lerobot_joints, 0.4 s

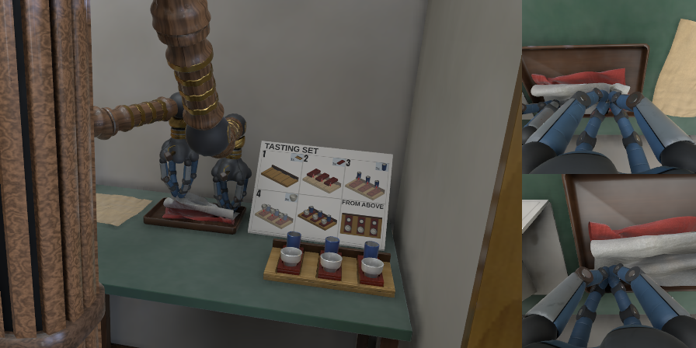R joints 4 30 -10 58 5 -88 -40, 753 -226 28, 0 0 -100, 71 70 0, 0, tips 0 -8 179, 11 0 180, 0 7 181, -11 0 180. L joints -24 31 -5 65 2 -96 -16, 692 -67 90, 0 0 -100, -71 70 0, 3, tips 0 12 181, 14 0 181, 1 -11 181, -13 1 181. Torso joints 560. Base. Camera -776 -558 617, 95 14 -28, 17 -98 6
{"right_j1.pos": 4.4, "right_j2.pos": 29.9, "right_j3.pos": -10.3, "right_j4.pos": 58.4, "right_j5.pos": 5.2, "right_j6.pos": -87.6, "right_j7.pos": -40.4, "right_grip.pos": 0, "right_thumb_x.pos": 0.0, "right_thumb_y.pos": -8.0, "right_thumb_z.pos": 179.3, "right_index_x.pos": 10.6, "right_index_y.pos": -0.3, "right_index_z.pos": 180.3, "right_middle_x.pos": -0.1, "right_middle_y.pos": 7.4, "right_middle_z.pos": 180.7, "right_ring_x.pos": -10.6, "right_ring_y.pos": -0.5, "right_ring_z.pos": 180.2, "left_j1.pos": -23.9, "left_j2.pos": 31.1, "left_j3.pos": -5.1, "left_j4.pos": 64.8, "left_j5.pos": 2.4, "left_j6.pos": -95.6, "left_j7.pos": -16.2, "left_grip.pos": 1, "left_thumb_x.pos": 0.0, "left_thumb_y.pos": 11.5, "left_thumb_z.pos": 180.6, "left_index_x.pos": 14.1, "left_index_y.pos": -0.2, "left_index_z.pos": 180.9, "left_middle_x.pos": 1.0, "left_middle_y.pos": -10.8, "left_middle_z.pos": 180.7, "left_ring_x.pos": -13.1, "left_ring_y.pos": 0.8, "left_ring_z.pos": 181.1, "t1.pos": 560.0, "forward.pos": 0.0, "left.pos": 0.0, "turn_left.pos": 0.0}

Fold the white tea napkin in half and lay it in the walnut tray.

{"right_j1.pos": 4.4, "right_j2.pos": 29.9, "right_j3.pos": -10.3, "right_j4.pos": 58.1, "right_j5.pos": 5.2, "right_j6.pos": -87.4, "right_j7.pos": -40.3, "right_grip.pos": 0, "right_thumb_x.pos": 0.0, "right_thumb_y.pos": 21.7, "right_thumb_z.pos": 158.5, "right_index_x.pos": -31.9, "right_index_y.pos": 0.1, "right_index_z.pos": 145.5, "right_middle_x.pos": -0.2, "right_middle_y.pos": -35.5, "right_middle_z.pos": 146.5, "right_ring_x.pos": 31.5, "right_ring_y.pos": -0.1, "right_ring_z.pos": 146.4, "left_j1.pos": -23.9, "left_j2.pos": 30.8, "left_j3.pos": -5.1, "left_j4.pos": 64.8, "left_j5.pos": 2.4, "left_j6.pos": -95.4, "left_j7.pos": -16.2, "left_grip.pos": 0, "left_thumb_x.pos": 0.0, "left_thumb_y.pos": -21.0, "left_thumb_z.pos": 157.8, "left_index_x.pos": -31.1, "left_index_y.pos": -0.2, "left_index_z.pos": 146.0, "left_middle_x.pos": 0.0, "left_middle_y.pos": -13.8, "left_middle_z.pos": 180.6, "left_ring_x.pos": -17.1, "left_ring_y.pos": -0.2, "left_ring_z.pos": 181.2, "t1.pos": 559.9, "forward.pos": -0.1, "left.pos": 0.0, "turn_left.pos": 0.0}
